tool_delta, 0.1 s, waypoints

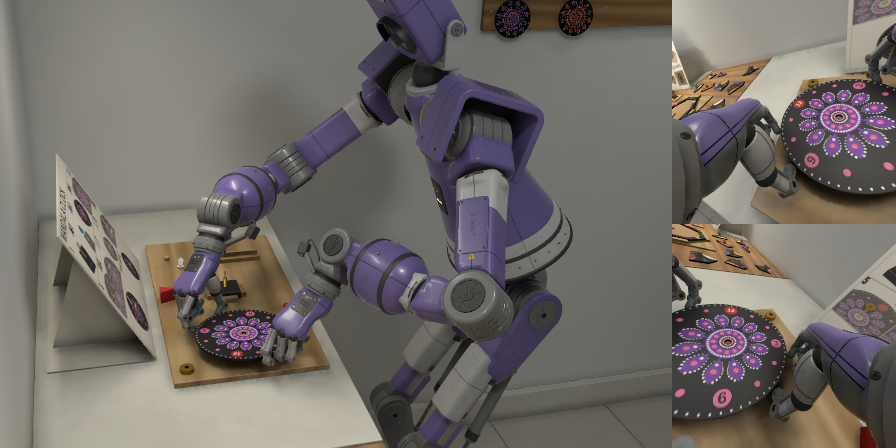R -224 899 1550, 17 98 -12, -58 0 -81, 35, tips 15 12 111, 15 81 112, 6 43 74, -10 40 66. L -72 899 1444, -16 98 12, 58 0 81, 35, tips 15 -12 111, 15 -81 112, 6 -43 74, -10 -40 66. Base. Camera 921, 1 40 92, 100 -3 0

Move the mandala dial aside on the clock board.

R513499505500500500501t500500499i500500500m500500500r500500500 L514501504500500501499t500500499i500500500m500500500r500500500 B500500500
